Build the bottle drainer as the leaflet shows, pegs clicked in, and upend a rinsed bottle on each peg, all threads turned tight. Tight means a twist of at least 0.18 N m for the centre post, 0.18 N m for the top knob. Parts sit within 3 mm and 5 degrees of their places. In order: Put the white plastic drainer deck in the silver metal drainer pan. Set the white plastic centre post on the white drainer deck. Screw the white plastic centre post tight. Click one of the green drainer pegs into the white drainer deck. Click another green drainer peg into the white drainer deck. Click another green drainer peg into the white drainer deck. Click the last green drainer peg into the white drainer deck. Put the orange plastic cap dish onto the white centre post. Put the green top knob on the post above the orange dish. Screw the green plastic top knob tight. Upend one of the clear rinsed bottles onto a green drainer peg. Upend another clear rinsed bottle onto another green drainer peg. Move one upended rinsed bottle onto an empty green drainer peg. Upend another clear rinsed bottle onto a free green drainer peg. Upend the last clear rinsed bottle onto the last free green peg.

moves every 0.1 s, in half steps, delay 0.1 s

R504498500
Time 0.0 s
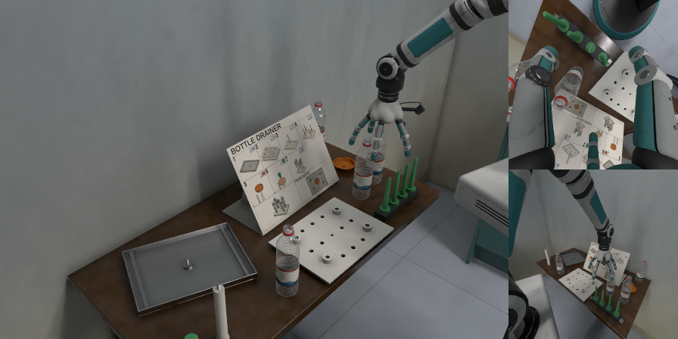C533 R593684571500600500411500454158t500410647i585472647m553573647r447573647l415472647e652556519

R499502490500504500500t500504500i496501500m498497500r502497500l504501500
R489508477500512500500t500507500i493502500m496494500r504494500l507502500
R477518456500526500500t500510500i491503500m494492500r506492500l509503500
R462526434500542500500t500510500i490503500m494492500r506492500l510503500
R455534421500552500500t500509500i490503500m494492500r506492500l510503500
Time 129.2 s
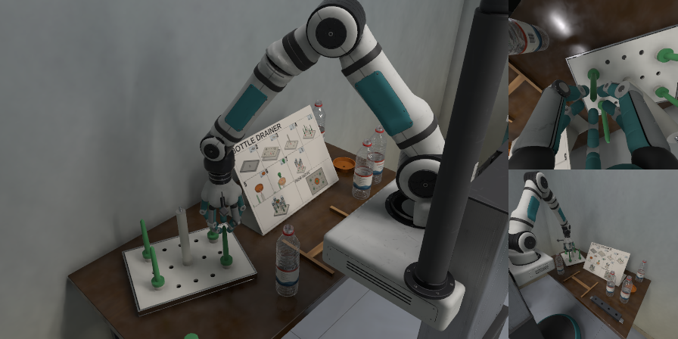C533 R473703500500600500432500573032t500476646i523493646m514519646r486519646l477493646e536566478

R502414500t500490500i510496500m507509500r493509500l489497500
R502420500t500489501i511496501m507510501r493510501l489496501
R502438500t500489501i512496501m507510501r493510501l489496501
R502460500t500488500i512496500m507510500r493510500l489496500
R502482500t500488500i512496500m507510500r493510500l488496500
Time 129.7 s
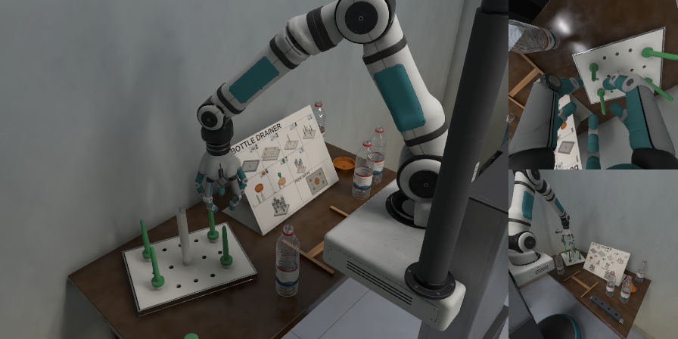C533 R473683500500600500432500573063t500460647i538488647m523532647r477532647l462488647e548558473

Rt500489500i511496500m507510500r493510500l488496500
Rt500489500i511497500m507510500r493510500l488496500
Rt500489500i511497500m507510500r493510500l489497500
Ri509497500m506507500l492498500
hold
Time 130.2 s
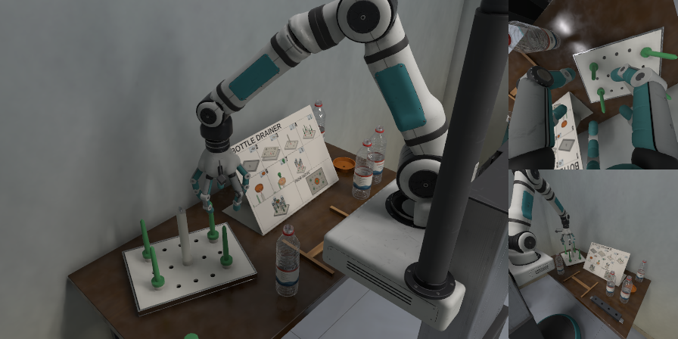C533 R473682500501600500432500573099t500442647i554483647m533546647r467547647l446482647e549557473

R504498502
R506498503i501500500
hold
Rt500499500
hold
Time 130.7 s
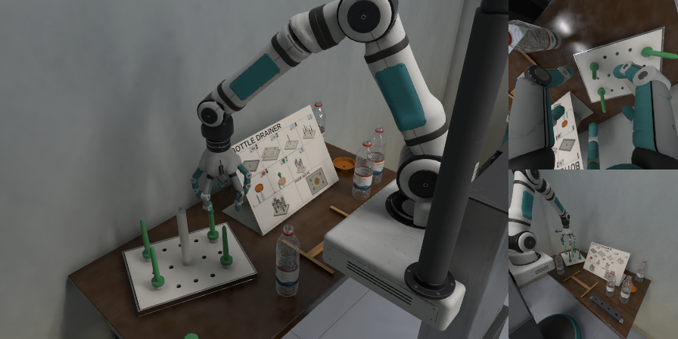C533 R473682501501600500432500573105t500439647i558481647m536549647r465549647l443482647e549557473

hold
B500496500
B500485501
R506496501 B500470502
B500457502
B500450502
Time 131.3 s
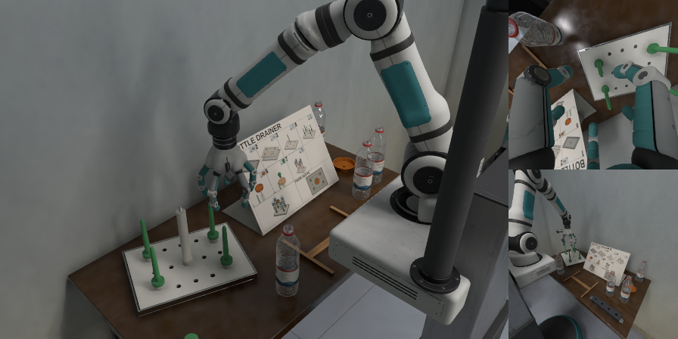C533 R479682506501600500432500573105t500439647i558481647m536549647r465549647l443482647e554557478

B500451502
B501458502
B501471501
B500487501
hold
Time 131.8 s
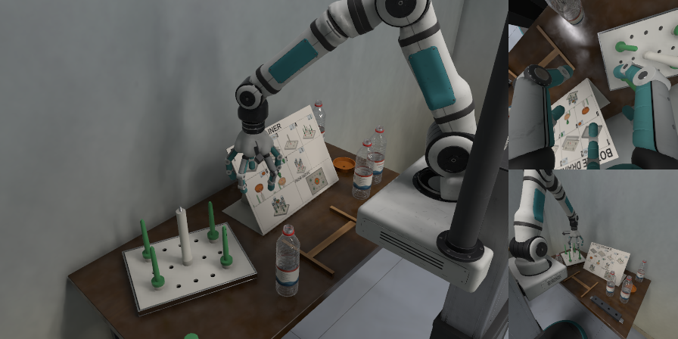C533 R495681522500600500431500573105t500439647i558481647m536549647r465549647l443482647e570557494

hold
hold
hold
hold
hold
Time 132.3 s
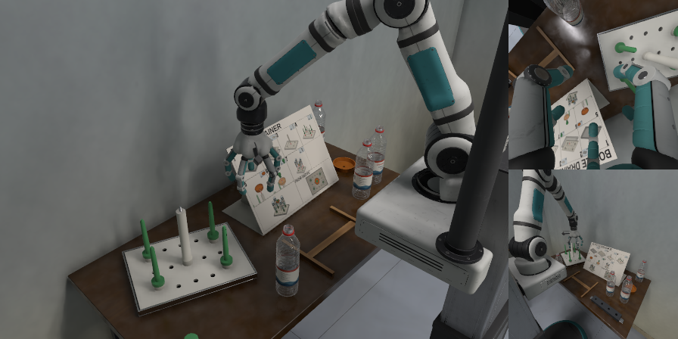C533 R494681521501600500431500573105t500439647i558481647m536549647r465549647l443482647e570557494

hold
hold
R504496500
R504486502e500488500
R504472502e498474500
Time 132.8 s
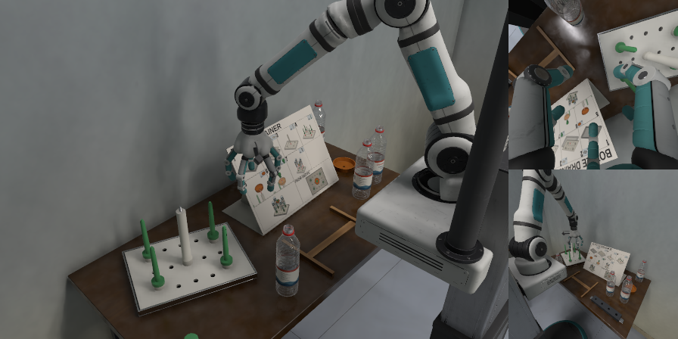C533 R494681521501600500431500573105t500439647i558481647m536549647r465549647l443482647e571557494

R502460500e498462500
R502450500e502458498
R504446500e504458498
R504452500e502460500
R504460500e498462500
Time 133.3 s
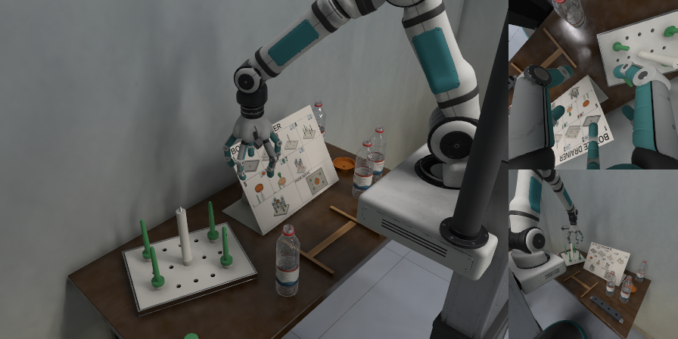C533 R494668521500600500431500573105t500439647i558481647m536549647r465549647l443482647e572545494

R504462500e498462500
R504460500e498462500
R504460500e498462500
R502460502e498462500
R502460502e498462500
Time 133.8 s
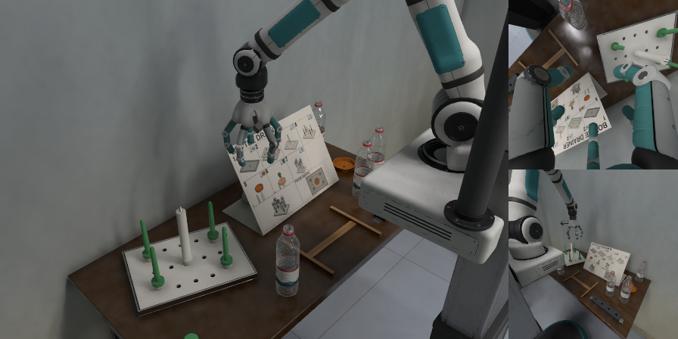C533 R494658521501600500431500573105t500439647i558481647m536549647r465549647l443482647e572536494

R504460500e498462500
R504462500e496462500
R504470500e492464503
R504484500e492478503
hold
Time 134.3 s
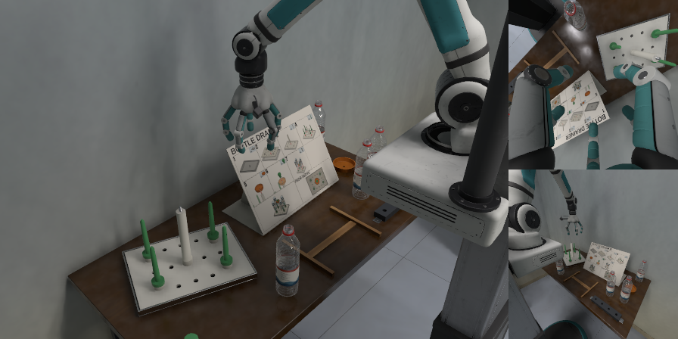C533 R494649521501600500431500573105t500439647i558481647m536549647r465549647l443482647e571525494

hold
hold
hold
hold
B500495500
B500482500
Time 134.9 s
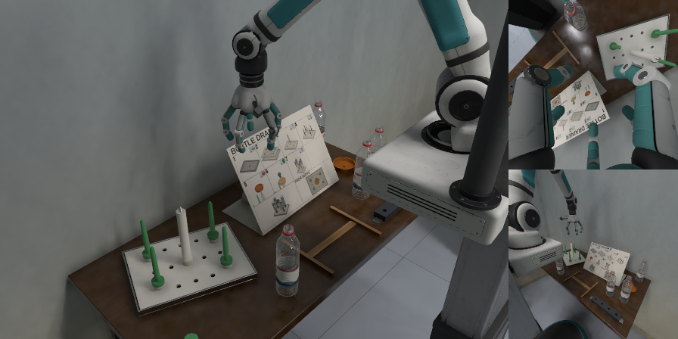C533 R494649521501600500431500573105t500439647i558481647m536549647r465549647l443482647e571525494

B500466500
B500455500
B500450501
B501452501
B501461500
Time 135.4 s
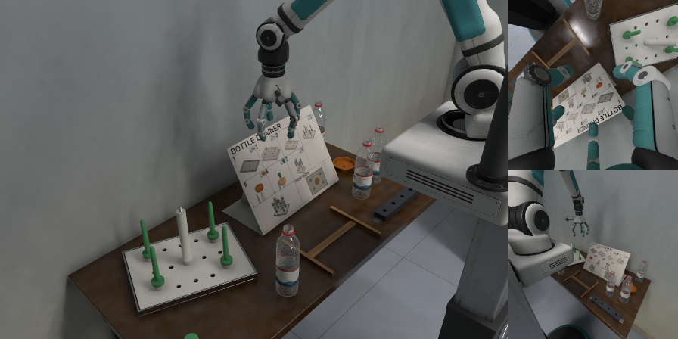C533 R510649537500600500431500573105t500439647i558481647m536549647r465549647l443482647e584524508

B500477500
hold
hold
hold
hold
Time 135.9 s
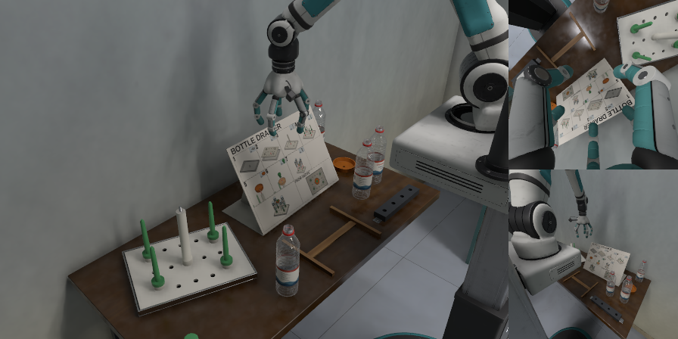C533 R514649542501600500431500572105t500439647i558481647m536549647r465549647l443482647e591525516

hold
hold
hold
hold
R509506511
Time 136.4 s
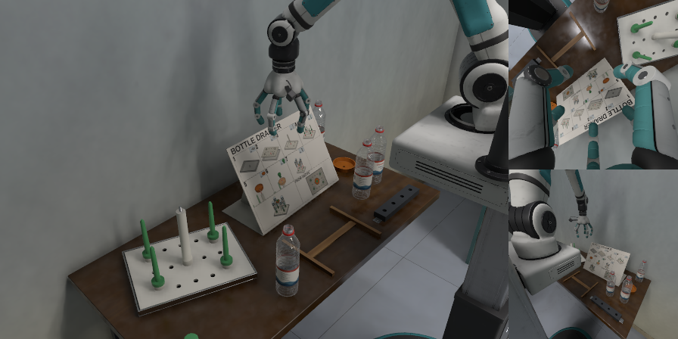C533 R515649542501600500431500572105t500439647i558481647m536549647r465549647l443482647e591525516

R521516526
R536530546
R547542561
R553546570
R553544574
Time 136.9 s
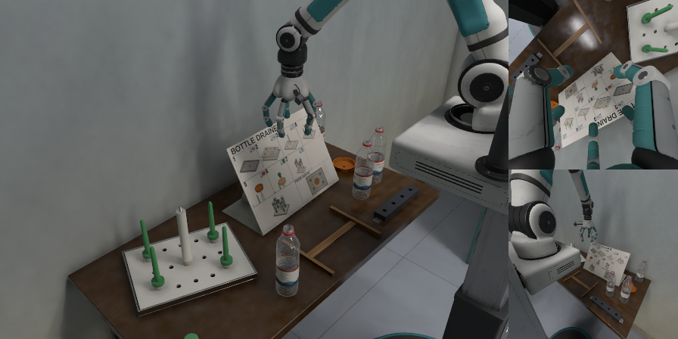C533 R522657554501600500431501572105t500439647i558481647m536549647r465549647l443482647e590526520

R555544574500492502500
R555542576500482502500
R555538576502476500500
R555534578502472500500
R555532578502470500500
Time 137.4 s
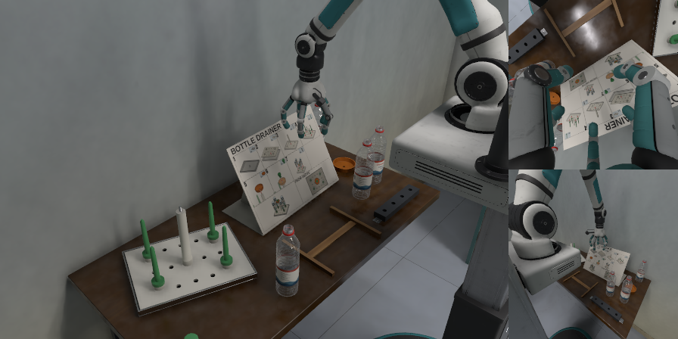C533 R536669575500600500421500562105t500439647i558481647m536549647r465549647l443482647e590530532

R558532580502470500500
R558530580502470500500
R558530580500470500500
R556528580500468500500
R556530580502466500500
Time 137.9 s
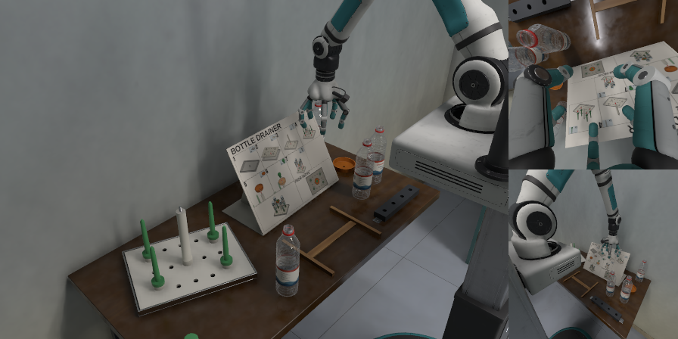C533 R551678597500600499407500536105t500439647i558481647m536549647r465549647l443482647e592536546

R555532578502466500500
R555532576502466500500
R551534573502464500500
R548536567502464500500
R543540559502464500500
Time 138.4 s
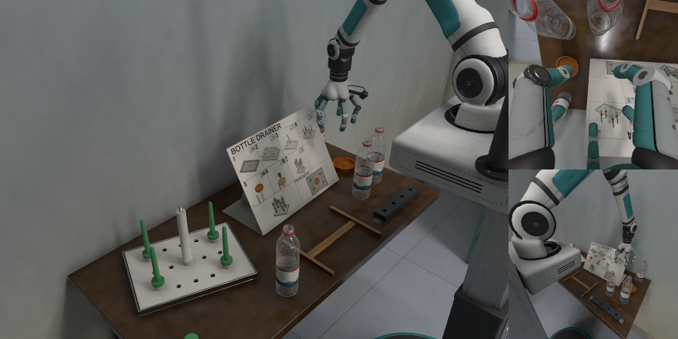C533 R565688619500600500400500503105t500439647i558481647m536549647r465549647l443482647e596545561

R538542552502464500500
R533544544500464500500
R528548537500466500500
R522552530502466500500
R519556524502464500500
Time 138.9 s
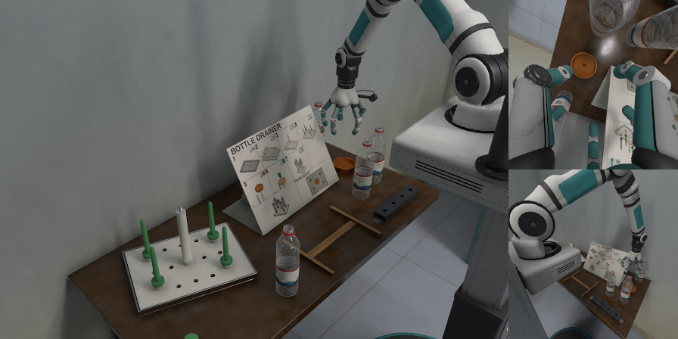C533 R575701632500600499405500469105t500439647i558481647m536549647r465549647l443482647e599557572

R514562516502464502500
R511568511502466502500
R509574507502466500500
R504574504502468500500
R502560500500476500500
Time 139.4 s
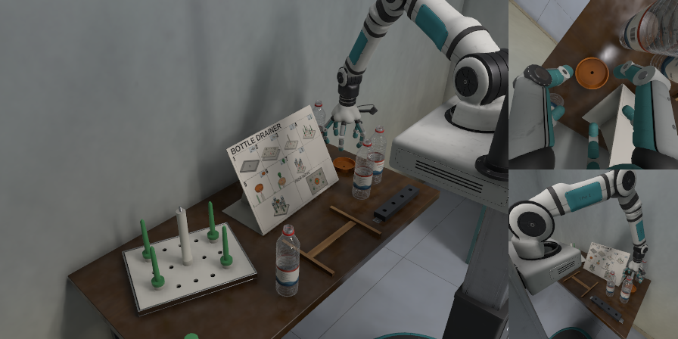C533 R578722636500600500422500437105t500439647i558481647m536549647r465549647l443482647e598576582

R502540498500486500500
R502518498502494500500
hold
hold
hold
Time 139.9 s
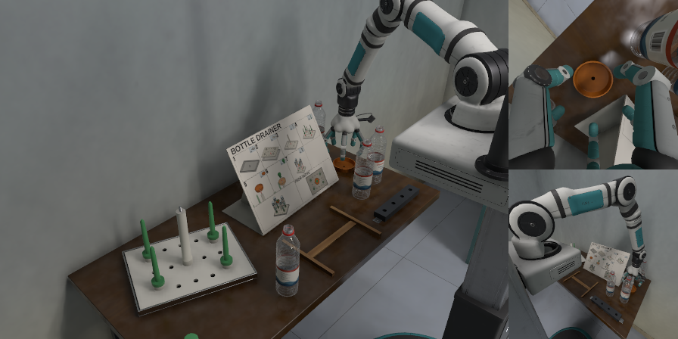C533 R578728636500600500427500432105t500439647i558481647m536549647r465549647l443482647e598581583

hold
R500498498
R498498496
hold
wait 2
R506508499
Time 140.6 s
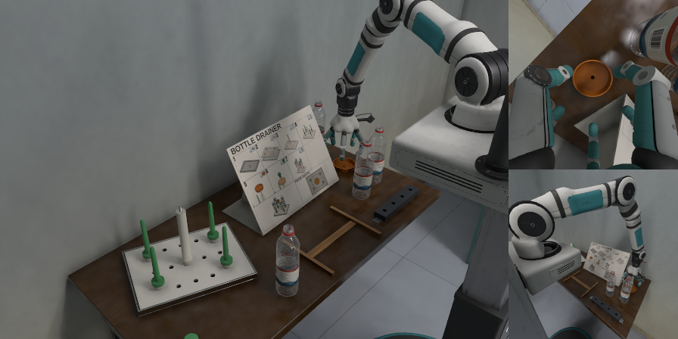C533 R577728636500600500427500432105t500439647i558481647m536549647r465549647l443482647e598580583

R510520501
R512536501
R514548500
R512552501
R508550499
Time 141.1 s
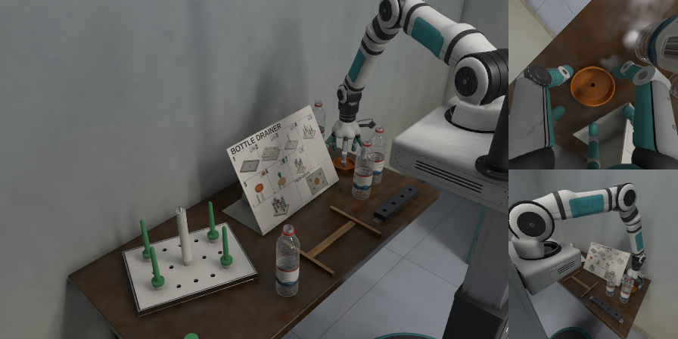C533 R580736636500600500427500432105t500439647i558481647m536549647r465549647l443482647e598587585

R504540498
R502528498
R502512500
hold
R502498498
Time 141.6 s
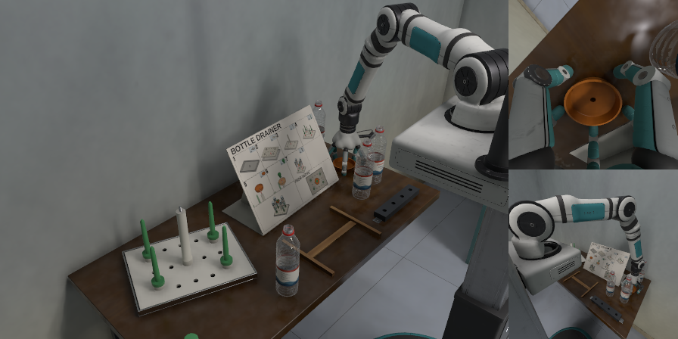C533 R580745637500600500427500432105t500439647i558481647m536549647r465549647l443482647e599596586

Rt500501500i499500500m499499500r500499500l501500500
Rt500505500i495501500m497496500r502496500l505501500
hold
Rt500504500m497496500r503496500l505501500
Rt500505500i495502500m497496500r503496500l505502500
Rt500505500i495502500m497496500r503496500l505502500
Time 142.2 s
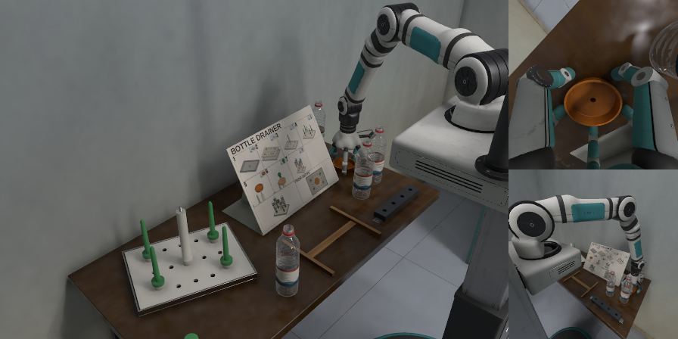C533 R581745637500600500427500432097t500444647i554482647m533545647r467546647l447483647e599596586

Rt500505500i495502500m497496500r503496500l505502500
Rt500505500i495502500m497496500r503496500l505502500
Rt500506500i495502500m497496500r503496500l505502500
Rt500506500i495502500m497496500r503496500l505502500
Rt500502499i498501499m499499499r501498499l502501499
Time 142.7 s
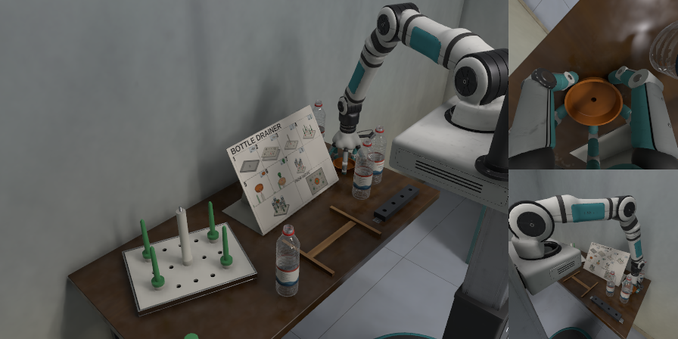C533 R581745637500600500427500432084t500451647i548485647m530541647r470541647l453485647e599596586

Rt500505498i492502498m495493498r505493498l508503498
Rt500509498i486504497m491488497r509488497l514504497
Rt500512497i483505496m489486496r511485496l517505496
Ri484505496r510486496
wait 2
R500482498l516506496
R500460500500506500500
R496428504500528500500
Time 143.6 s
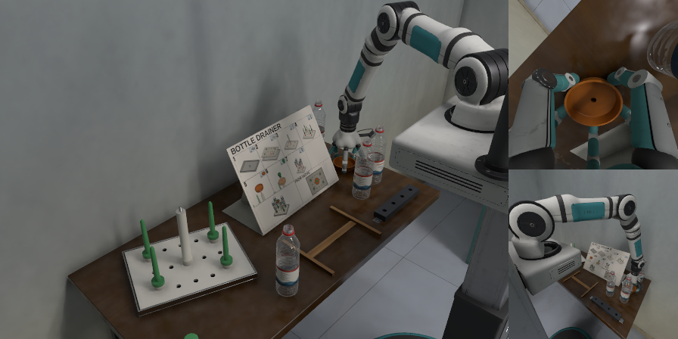C533 R580743637500600500426500432081t500453646i546485646m529539646r471540646l454485647e599595586

R493406505500552500500
R486394502500560500500
R481394494500562500500
R475398479498564500500
R470404463498564500500
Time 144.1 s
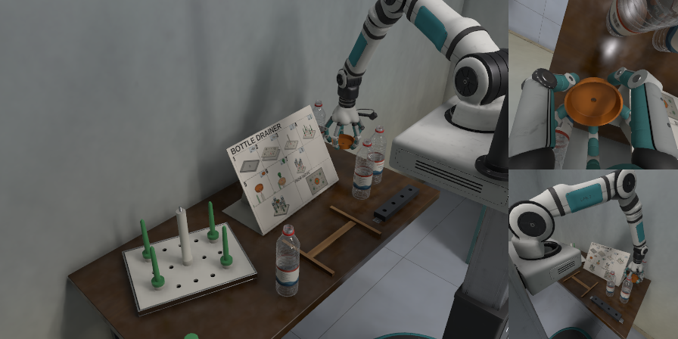C533 R577717637500600501403500477081t500453646i546485646m529539646r471540646l454485647e599574581

R463416444500564500500
R459430428500562500500
R458442418498558500500
R456452415498556500500
R455462411498554500500
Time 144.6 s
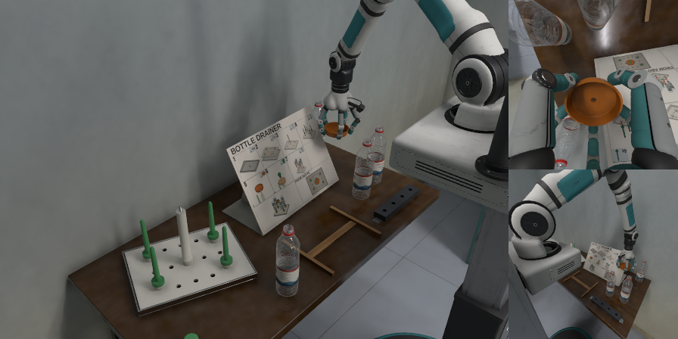C533 R566697619500600501406500535081t500453646i546485646m529539646r471540646l454485647e595553567

R453468409498552500500
R451472407500550500500
R449474407500550500500
R445478412498550500500
R442480414498550502500
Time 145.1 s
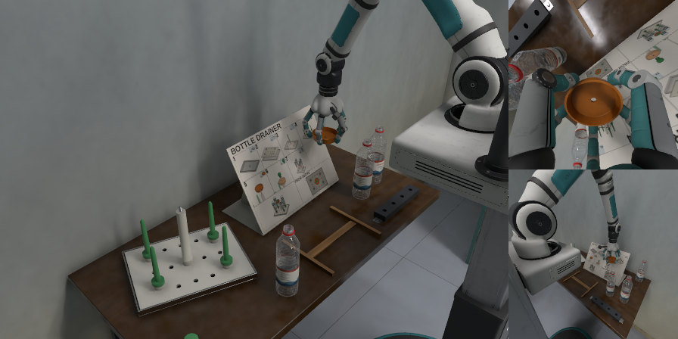C533 R552689593501600501434500575081t500453646i546485646m529539646r471540646l454485647e588542552

R438482417498550502500
R432482419498550500500
R427484424500548500500
R421486431500548502500
R420488435498548502500
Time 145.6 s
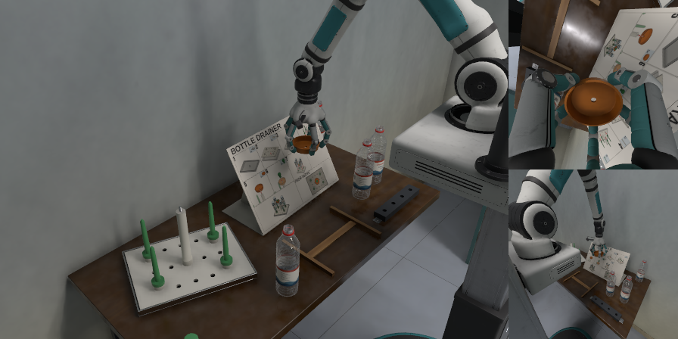C533 R532685571501600501475499597081t500453646i546485646m529539646r471540646l454485647e580538538

R418490439498546500500
R417490441498540500500
R419490447500536502500
R439492461500526502500
R463494474498516502500
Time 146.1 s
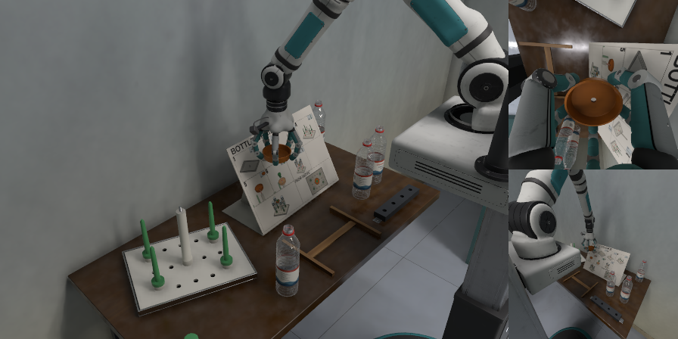C533 R509683555501600501514499599081t500453646i546485646m529539646r471540646l454485647e571542529

R482496488
hold
hold
Rl516507496
hold
hold
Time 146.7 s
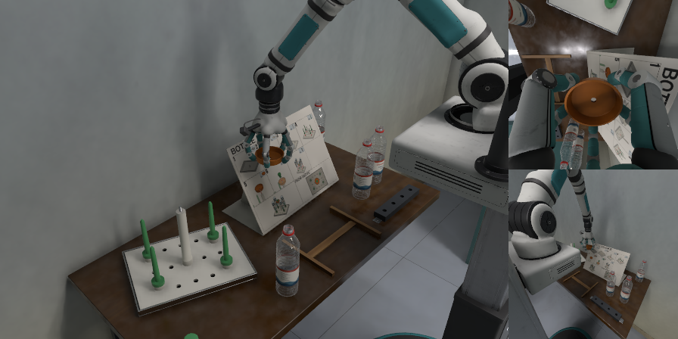C533 R505682552500600500519500598081t500453646i546485646m529539646r471540646l454485647e568543527

R506498501
R506498503
hold
Ri485506497r509485497
hold
hold
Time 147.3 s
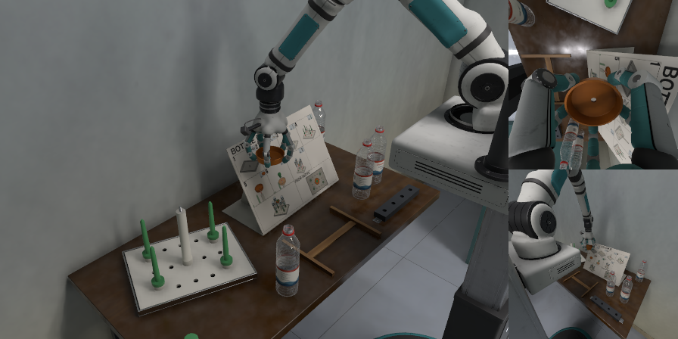C533 R506682553500600500519500598081t500453646i546485646m529539646r471540647l454485647e569543527

B500504500
B500515500
B500527500
B500534500
B499531500
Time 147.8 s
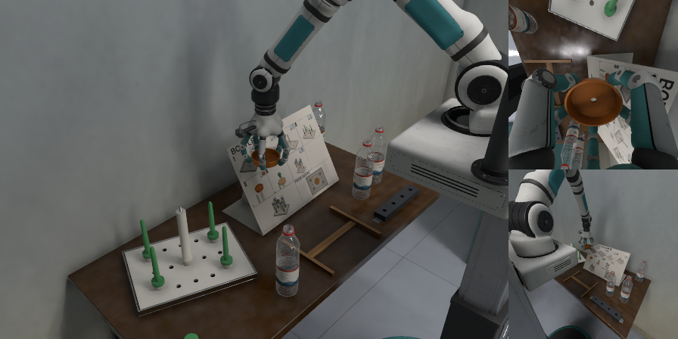C533 R501682548500600500519500598081t500453646i546486646m529540646r471540647l454485647e564543523

B499520500
R509496505500500500500
R513494511
hold
hold
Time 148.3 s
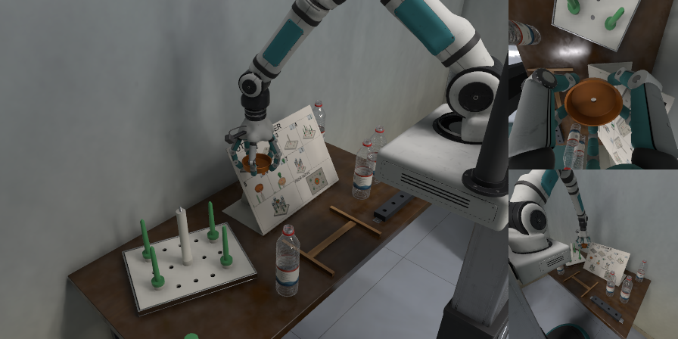C533 R496682543500600500519500598081t500453646i546486646m529540646r471540647l454485647e559543517

hold
hold
hold
hold
R491498491
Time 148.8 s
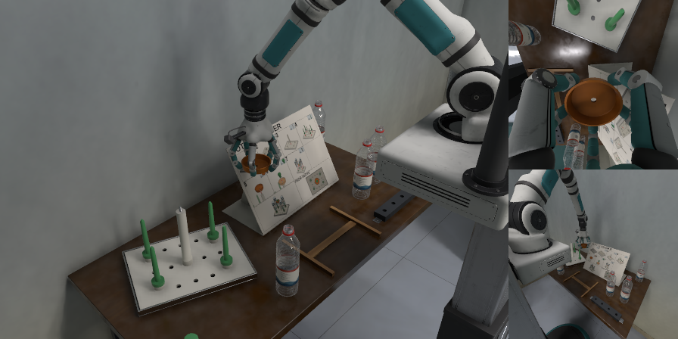C533 R495682542500600500518500598081t500453646i546486646m529540646r471540647l454485647e558543516

R473498479
R449498464i485504497r510485496l516508496
R430498450
R419498443
R417496443
